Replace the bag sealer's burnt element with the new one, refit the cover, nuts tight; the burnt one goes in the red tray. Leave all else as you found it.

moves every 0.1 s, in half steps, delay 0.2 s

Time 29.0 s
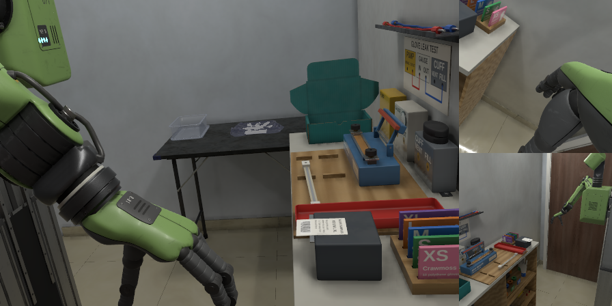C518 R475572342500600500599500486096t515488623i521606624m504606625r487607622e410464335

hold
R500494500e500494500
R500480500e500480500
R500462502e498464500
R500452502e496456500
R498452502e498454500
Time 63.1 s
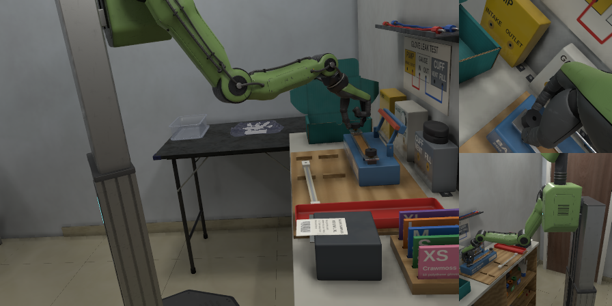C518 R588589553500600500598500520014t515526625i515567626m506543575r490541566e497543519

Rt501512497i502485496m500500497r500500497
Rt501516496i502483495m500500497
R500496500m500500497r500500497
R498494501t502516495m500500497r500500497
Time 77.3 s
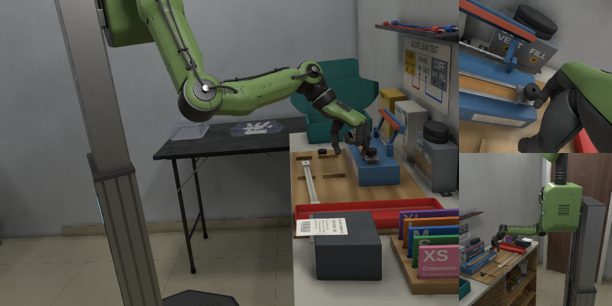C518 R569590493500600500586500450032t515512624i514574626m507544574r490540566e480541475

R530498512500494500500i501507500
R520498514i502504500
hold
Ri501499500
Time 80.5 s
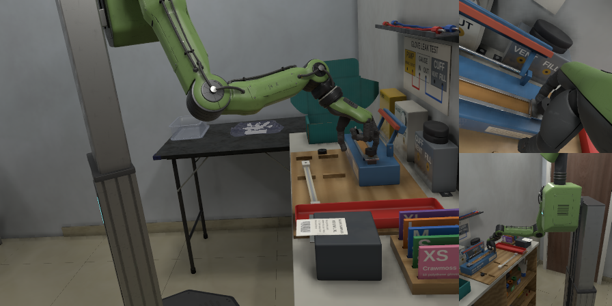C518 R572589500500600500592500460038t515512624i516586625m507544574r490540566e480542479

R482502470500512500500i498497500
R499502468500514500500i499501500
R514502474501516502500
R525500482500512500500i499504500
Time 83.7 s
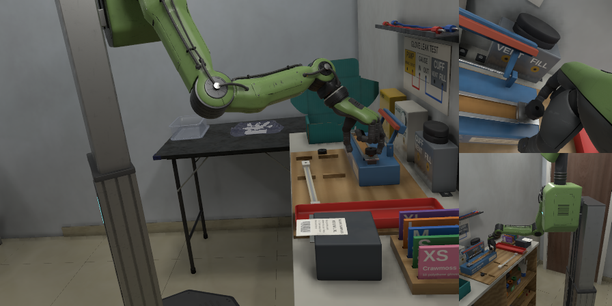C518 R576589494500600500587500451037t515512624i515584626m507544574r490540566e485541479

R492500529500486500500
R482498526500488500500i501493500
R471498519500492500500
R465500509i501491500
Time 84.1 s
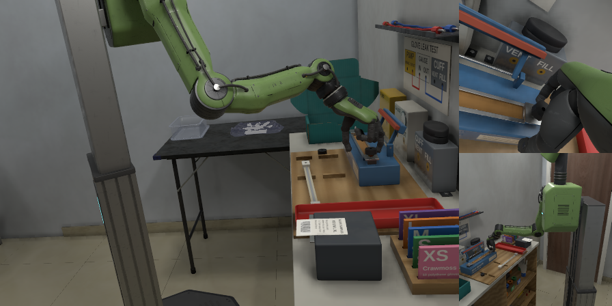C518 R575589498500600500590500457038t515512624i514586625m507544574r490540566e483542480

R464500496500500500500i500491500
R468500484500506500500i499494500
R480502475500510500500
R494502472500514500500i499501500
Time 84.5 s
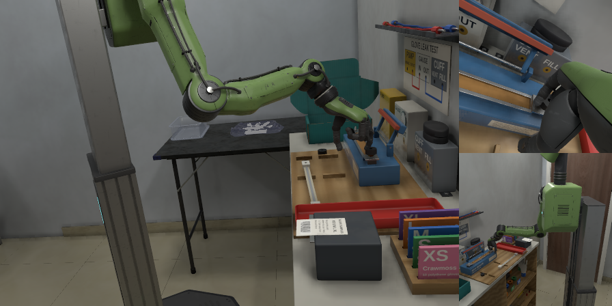C518 R569589499500600500591500459033t515512624i516577625m507544574r490540566e478542477

R507500474500514500500i499505500
R517500477500514500500i499507501
R528500483500510500500i500508501
R535500491i500510501
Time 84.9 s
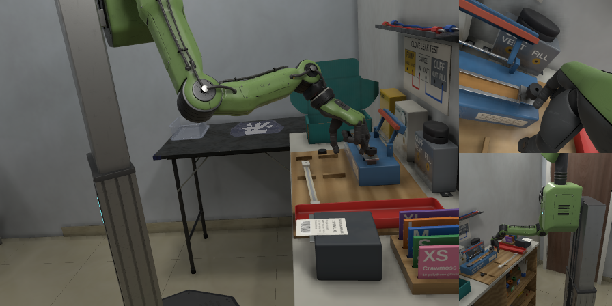C518 R568589494501600500587500451032t515512624i515575625m507544574r490540566e479541475

R536500506500498500500i501509500
R531500514500494500500
R518498515500494500500
Ri501500500
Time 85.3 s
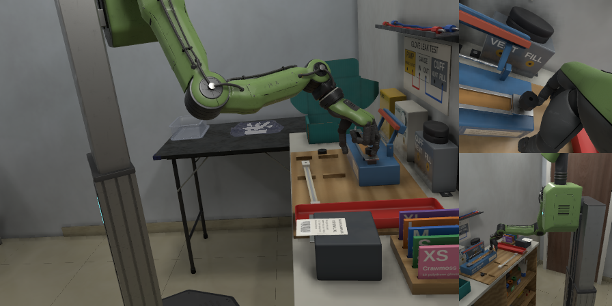C518 R574589493500600500586500449038t515512624i515585626m507544574r490540566e484541478

Ri500497500
Ri500496500
hold
Ri499496500
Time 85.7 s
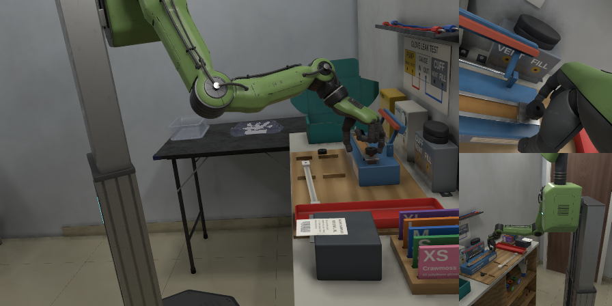C518 R576589494500600500587500451038t515512624i516585626m507544574r490540566e485541479

R498500507500498500500i499496500
R500500517500492500500
R496500525500488500500i500495499
R487500528500488500500
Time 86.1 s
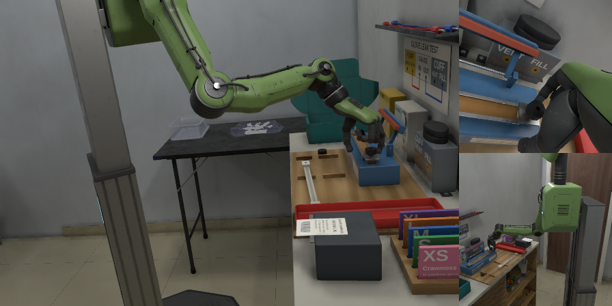C518 R576589496500600500588500453038t515512624i514585625m507544574r490540566e485541479

R475500524500490500500i501493500
R468498516500492500500i501491500
R463498503i500490500
R464500490500504500500i500491500
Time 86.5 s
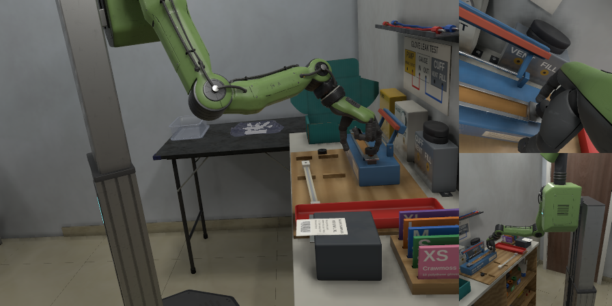C518 R574589500501600500591500459038t515512624i515586625m507544574r490540566e481542480

R475502479501510502500i499495500
R488502473501512502500i499500500
R501500474500514500500i499505500
R512500476500514500500i499508500
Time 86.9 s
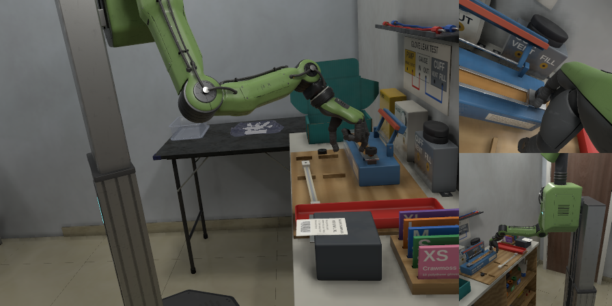C518 R568589497500600500590500455032t515512624i516574625m507544574r490540566e478542476

R523500481500510500500i500508500
R533500485500506500500i500509500
R535500497i501505500
R532500511500496500500
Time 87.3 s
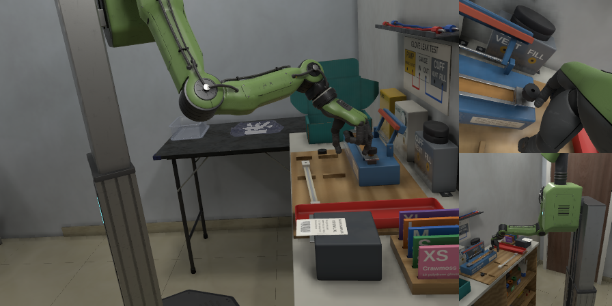C518 R570589493500600500586500449035t515512624i514581625m507544574r490540566e481540476

R523498521500490500500i501501501
R510498526500488500500i500499501
R497498527500488500500
R488500524500488500500i500497500
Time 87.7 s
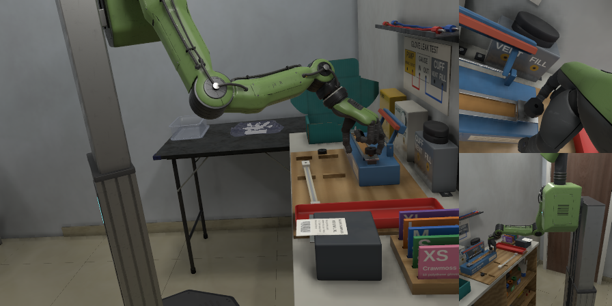C518 R576589495500600500588500452038t515512624i515586625m507544574r490540566e485541480

R477500519500490500500i500496500
R468500512500492500500i500496500
R467500502500498500500i499496499
R469502490500504500500i499496499
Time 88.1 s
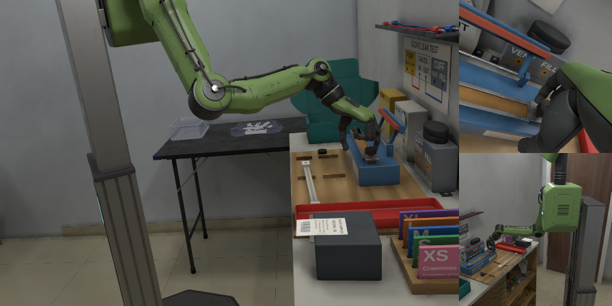C518 R573589500500600500591500459037t515512624i516584626m507544574r490540566e481542480

R470502483i498499499
R474502486500504500500
R485500482500508500500i499502500
R503500467500520500500
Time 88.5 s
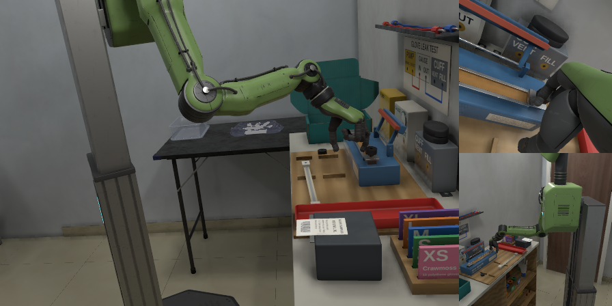C518 R567589498501600500591499458035t515512624i515580625m507544574r490540566e476542475

R525500459500524500500i500501500
R547500465500520500500
R560498484
R562498505500498500500
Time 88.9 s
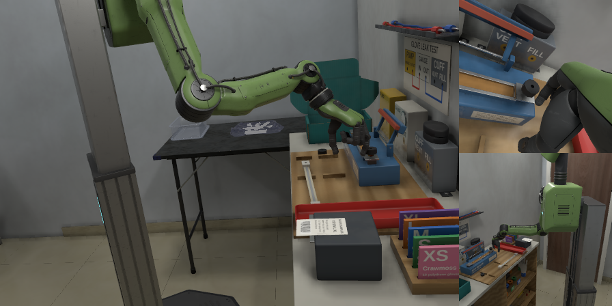C518 R570589491501600500584500446036t515512624i514581625m507544574r490540566e480540475

R547496512498494501500
R524496508
R504498500500498500500
hold
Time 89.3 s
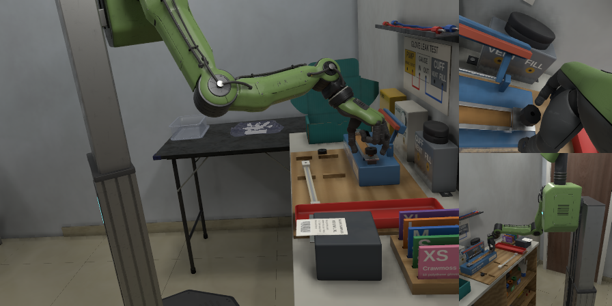C518 R580589492500600500585500447036t515512624i515581625m507544574r490540566e488540480

hold
hold
R487500522500490500500
R472500538500482500500
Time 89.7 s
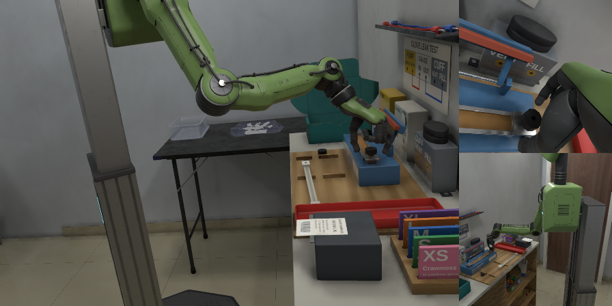C518 R580589492500600500585500448036t515512624i515581625m507544574r490540566e488540480

R466502540500482500500
R473500529500486500500
R471502519500492500500i500497501
R467504508500496500500
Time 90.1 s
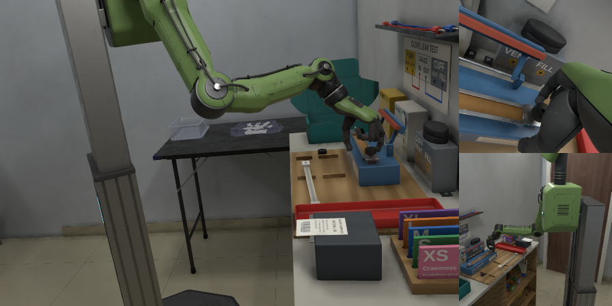C518 R575589499501600500591499458037t515512624i515584625m507544574r490540566e483542480

R466502496
R470502483500506500500i499498500
R482500475501512502500
R496500472501514502500i500501500
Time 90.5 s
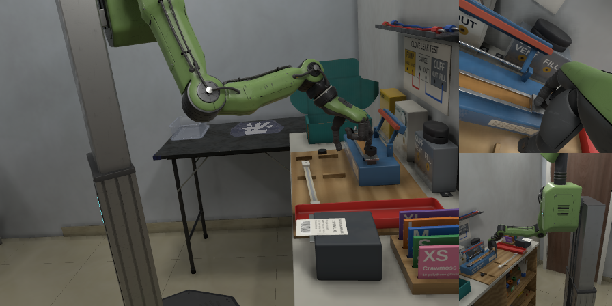C518 R568589499501600500591499459035t515512624i515580626m507544574r490540566e478542477

R510500475500514500500i500502500
R519502478500512500500
R529500485500508500500i500504499
R531500493
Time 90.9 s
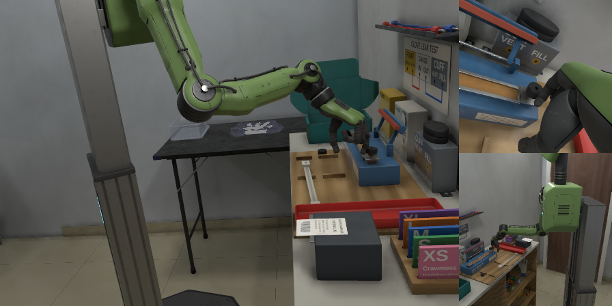C518 R569589494500600500587500450035t515512624i515579626m507544574r490540566e479541475

R532498505500498500500i500503500
R527500515500494500500i501501500
R517500523500490500500
R506500528500488500500i501498500
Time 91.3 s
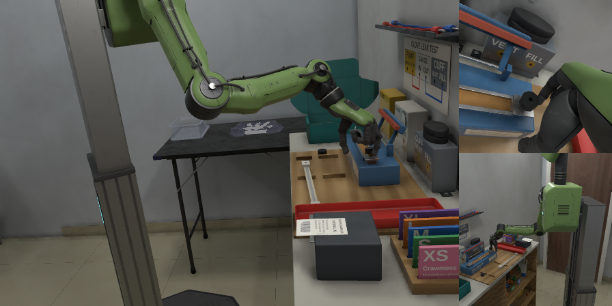C518 R575589493500600500586500450037t515512624i514584625m507544574r490540566e484541478

R491498527500488500500
R485498523500488500500i500497500
R502500512500494500500i500497500
R525502497500502500500i500496500
